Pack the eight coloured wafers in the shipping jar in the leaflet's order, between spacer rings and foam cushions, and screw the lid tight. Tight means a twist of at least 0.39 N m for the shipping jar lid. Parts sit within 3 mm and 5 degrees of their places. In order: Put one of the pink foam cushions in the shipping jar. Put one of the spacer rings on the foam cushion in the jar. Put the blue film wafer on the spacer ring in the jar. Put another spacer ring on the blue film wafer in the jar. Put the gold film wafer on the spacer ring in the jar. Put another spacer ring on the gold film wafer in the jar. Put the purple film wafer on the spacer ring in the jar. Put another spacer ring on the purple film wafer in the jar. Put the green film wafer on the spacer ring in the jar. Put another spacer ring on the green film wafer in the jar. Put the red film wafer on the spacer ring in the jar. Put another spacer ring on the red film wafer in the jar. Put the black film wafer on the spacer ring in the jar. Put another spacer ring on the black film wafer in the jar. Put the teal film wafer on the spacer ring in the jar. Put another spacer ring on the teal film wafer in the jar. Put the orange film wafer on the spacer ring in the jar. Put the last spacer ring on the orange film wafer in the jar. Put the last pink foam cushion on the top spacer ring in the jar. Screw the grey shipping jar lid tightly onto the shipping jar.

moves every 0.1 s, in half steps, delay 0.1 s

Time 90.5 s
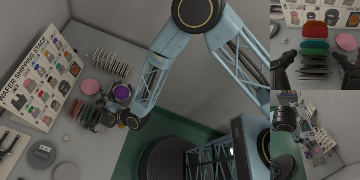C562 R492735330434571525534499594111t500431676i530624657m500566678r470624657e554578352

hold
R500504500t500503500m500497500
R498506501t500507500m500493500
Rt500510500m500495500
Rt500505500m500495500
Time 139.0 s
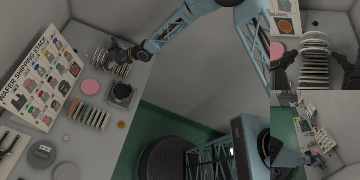C562 R502736414434571524534500594105t500434676i530624657m500563678r470625657e590579382

Rt500502500m500494500
Rt500502500
Rt500503500
Rt500504500
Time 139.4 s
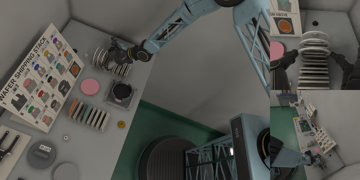C562 R502736414434571524534500594097t500437676i530624657m500557678r470625657e590580382

Rt500501500m500498500
R500498500t500501500i500497503m500495500r500496503
R500490500i500494505r500494505
R500478500t500503500i500493506m500494500r500493506
R500458500i500494505r500495504
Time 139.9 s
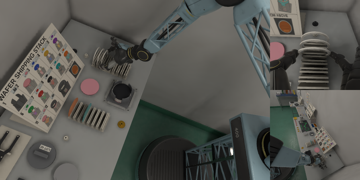C562 R502735414434571524534500594096t500437676i530621660m500556678r470621660e590579382

R502440499i500495504r500495504
R502428499
R501426497503496498500
R503432491513484494500e501434466
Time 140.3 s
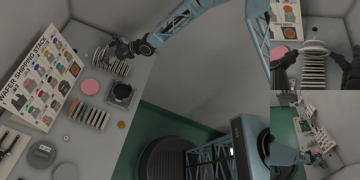C562 R502722414434571524534499594095t500437675i530615665m500556678r470615665e593569380

R506444484525470488500e484436455
R512464472541450479500
R517480464555434474500
R522492454561424473500
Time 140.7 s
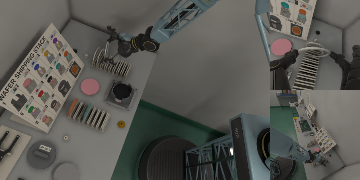C562 R504712409435573523506475597095t500437675i530615665m500556678r470615665e590557371

R523498445563424472500
R527500440561424473500
R530500438560426474500
R534500436559424472500
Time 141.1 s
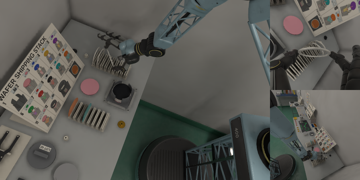C562 R510711398437575520451441564095t500437675i530615665m500556678r470615665e575550355

R534500433560422474500
R533500431560422474500
R535502430558422475500e427504397
R533502431558420475500
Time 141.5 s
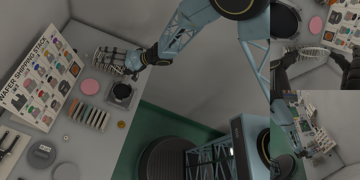C562 R517711384440578519421439499095t500437675i530615665m500556678r470615665e561548337

R531502435558418475500
R530504441558418475500
R528514449556418476500
R525526454555418477500
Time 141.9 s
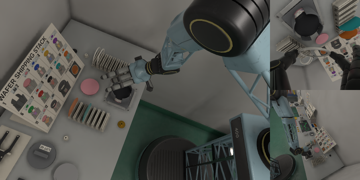C562 R524712371443581516434468432095t500437675i530615665m500556678r470615665e548550316

R518544466545430481500
R513558477534448486500
R507556488520470494500
R503542493508488497500
